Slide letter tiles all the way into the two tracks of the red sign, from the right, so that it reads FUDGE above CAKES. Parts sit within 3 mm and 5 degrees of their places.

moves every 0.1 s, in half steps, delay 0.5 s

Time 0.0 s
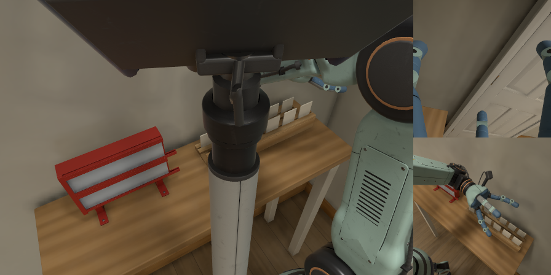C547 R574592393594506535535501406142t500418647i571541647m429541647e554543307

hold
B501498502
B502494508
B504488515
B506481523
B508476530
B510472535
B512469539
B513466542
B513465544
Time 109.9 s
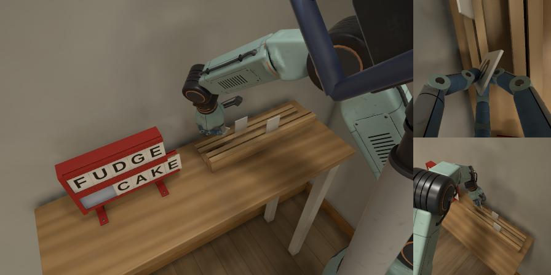C547 R501667409510595531467532411000t500490646i505504646m494504645e557563345

R490494481479564538500
R490496481473564533500
R488496482470560530500
R486498482466560528500
R486498482463560523500
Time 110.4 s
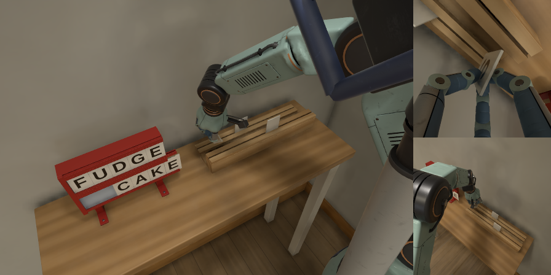C547 R497665403489595528416506446000t500490646i505504646m494504645e563557342

R486498480459560519500
R486498480456558514500
R485500480452558512500
R483502480451558508500
R481506477451556504500
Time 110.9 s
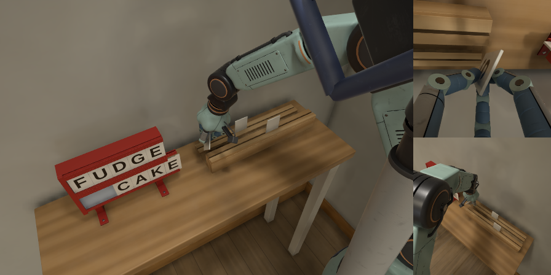C547 R493664398473595514404472505000t500490646i505504646m494504645e566556343

R481512475454550500500
R479514477458544498500
R482518484470532498500
R489516491482518498500
R495510495490508499500
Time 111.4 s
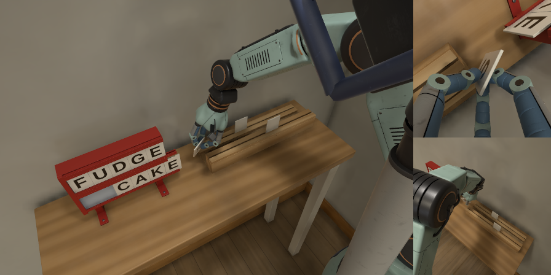C547 R489664391465593491428479566000t500490646i505504646m494504645e564560347

hold
hold
hold
R493500495498504500500
R483500490496506497500
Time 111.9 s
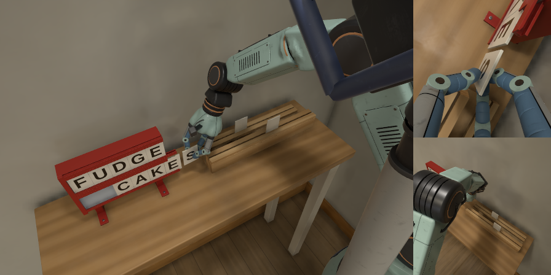C547 R485668386461589477451502587000t500490646i505504646m494504645e561564351

R479500487
R479502489
R477504489500502500500
R474504486
R472504486
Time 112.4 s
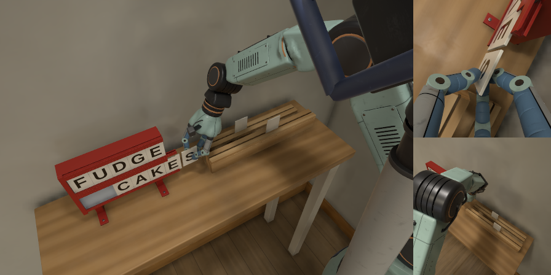C547 R483668386461589476453504588000t500490646i505504646m494504645e560564351

R474504486500500498500
R476502487
R479502489
R489502494
R496502497
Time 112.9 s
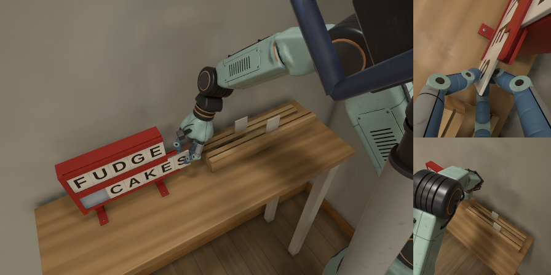C547 R477669382462589476455505589000t500490646i505504646m494504645e556566350

hold
hold
R500500500t500507497i491495495m509494495
Rt500499500i499500500m501500500
Rt500498500i502501500m498501500
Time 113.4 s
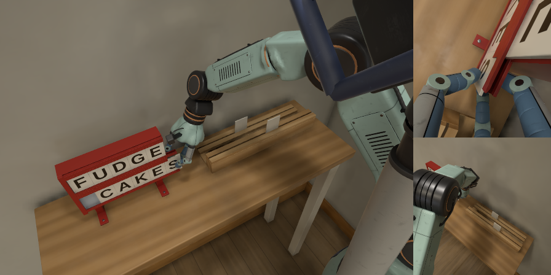C547 R472669380462589476455505589000t500490646i505504646m494504645e554567349

R498500500t500496500i503502500m497502500
Rt500494500i506503500m494503500
R500500502t500494500i506503500m494502500
Rt500498500i505502500m495502501
R503500504t500497500i507503500m494502501
R509498507i507503501
R515498510i507503501
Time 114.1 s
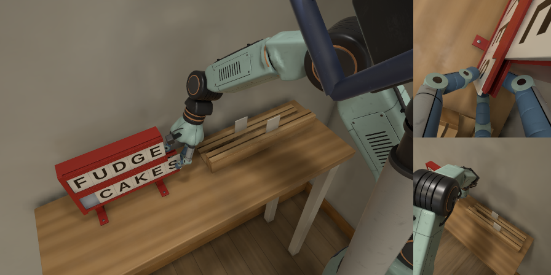C547 R472669380462589476455505589009t500485646i509506646m491507646e554567349

R521498511i503501500
R524498513500502500500i500499500
R526498514501512504500i498499500
R524498513503524510500
R523498511502532512500i499500500
